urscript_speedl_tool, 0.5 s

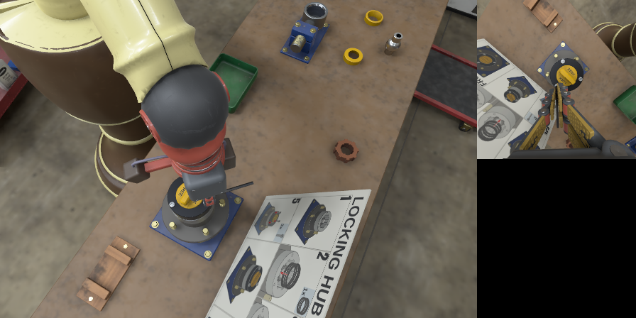R -49 537 167, 0 100 -1, -31 1 95, 4. Camera 726, 1 91 40, 100 -1 0

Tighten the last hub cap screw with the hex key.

speedl(in_tool([0.004, 0.010, -0.001, 0.00, 0.00, -1.96]), a=5)
rq_move(255)
